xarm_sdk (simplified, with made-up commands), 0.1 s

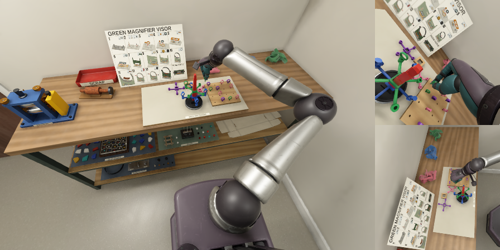R 658 -37 136, 9 -13 -99, 95 31 4, 0, tips 14 38 125, 17 47 124, 6 43 68, -10 40 60, -21 40 54. Base. Camera 14 143 642, 57 -8 -82, -13 -99 0
arm.set_servo_cartesian([657.8, -37.1, 136.0, 177.6, 8.8, 107.9])
arm.set_gripper_position(0)
arm.move_thumb(14.3, 38.0, 124.8)
arm.move_index(17.2, 47.4, 124.4)
arm.move_middle(6.1, 43.5, 68.0)
arm.move_ring(-9.5, 40.1, 60.2)
arm.move_little(-21.1, 39.7, 54.2)
base.move(0.0, 0.0, 0.0)

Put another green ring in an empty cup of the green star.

arm.set_servo_cartesian([635.7, -7.6, 158.3, 177.0, 8.6, 112.8])
arm.set_gripper_position(4)
arm.move_thumb(15.6, 49.0, 121.5)
arm.move_index(18.4, 39.0, 121.1)
arm.move_middle(6.1, 43.5, 65.0)
arm.move_ring(-9.5, 40.2, 58.0)
arm.move_little(-20.7, 39.9, 52.9)
base.move(-0.1, 0.0, 0.0)
